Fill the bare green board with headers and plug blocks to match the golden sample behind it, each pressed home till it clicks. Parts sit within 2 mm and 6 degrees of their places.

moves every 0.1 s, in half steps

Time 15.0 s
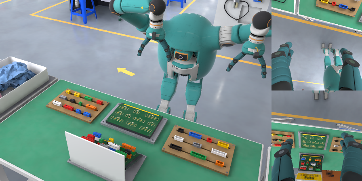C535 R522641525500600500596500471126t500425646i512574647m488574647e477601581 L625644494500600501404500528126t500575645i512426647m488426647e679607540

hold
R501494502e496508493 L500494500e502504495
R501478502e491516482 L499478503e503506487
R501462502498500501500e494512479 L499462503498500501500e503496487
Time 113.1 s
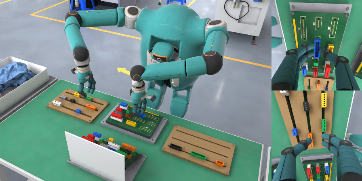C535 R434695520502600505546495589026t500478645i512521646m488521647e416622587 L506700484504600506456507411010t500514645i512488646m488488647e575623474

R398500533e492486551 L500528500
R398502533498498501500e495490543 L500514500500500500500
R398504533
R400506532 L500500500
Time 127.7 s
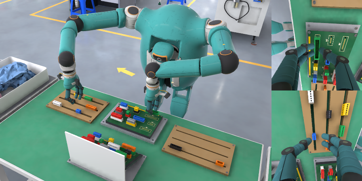C535 R421695507503600504544495589026t500478646i512521647m488521647e418624578 L522699489504600506456507410010t500514645i512487646m488488647e589621471

R398502542 L500526500
R404506541e492494529 L500512500
R411512537e495496521
R437526527
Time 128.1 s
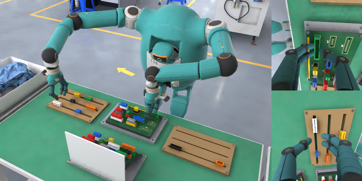C535 R399696516502600505545495589026t500478646i512521647m488521647e416624584 L522703489504600507456508411010t500514645i512487646m488488647e589623471

R467540514
R487540504
R497528499498500501500
R500514500
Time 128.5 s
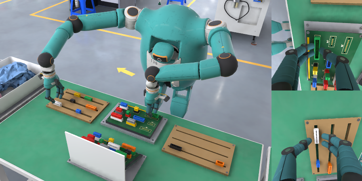C535 R395703518502600504544495589026t500478646i512521647m488521647e417627584 L522702488504600507456508411010t500514645i512487646m488488647e589623471

hold
hold
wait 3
L501502502
hold
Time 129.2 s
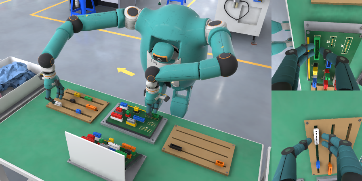C535 R395704518502600504545495589026t500478646i512521647m488521647e417628585 L522703489504600507456508411010t500514645i512487646m488488647e589623471

hold
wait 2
Li500510496m500515493
hold
hold
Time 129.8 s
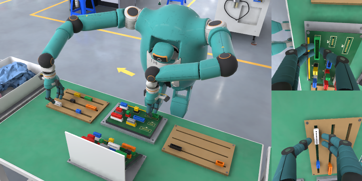C535 R395704518502600504545495589026t500478646i512521647m488521647e417628585 L522703489504600507456508411010t500514645i512487646m488488646e589623471

R500502500 L500502500500502500500
R500506500 L501504502500504500500
R501508502 L501506502500504500500
R501508502 L501508502
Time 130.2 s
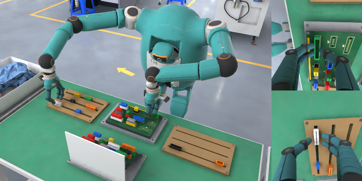C535 R395705518502600504544495589026t500478646i512521647m488521647e417628584 L522704489504600507454508412010t500514645i512487646m488488646e589624471

R500510500 L500510500
R500510500 L500512500
R500510500 L500510500
R500510500
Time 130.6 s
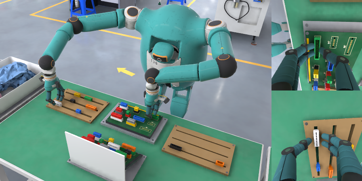C535 R395707518502600504545495589026t500478646i512521647m488521647e417629584 L522705489504600506454508412010t500514645i512487646m488488646e589625471

R502510499
R500510500
R500508500
hold
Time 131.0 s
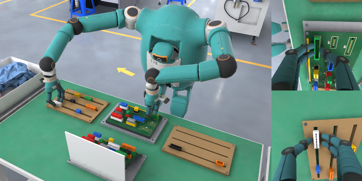C535 R395709518502600504545495589026t500478646i512521647m488521647e417630584 L522705489504600506454508412010t500514645i512487646m488488646e589625471

hold
L500502500500500500500
hold
Rt500506500i500495500m500495500 L500506500
L500512500
Rt500506500i500494500m500495500 L500516500
R499502498t500506500i500494500m500495500 L501518502
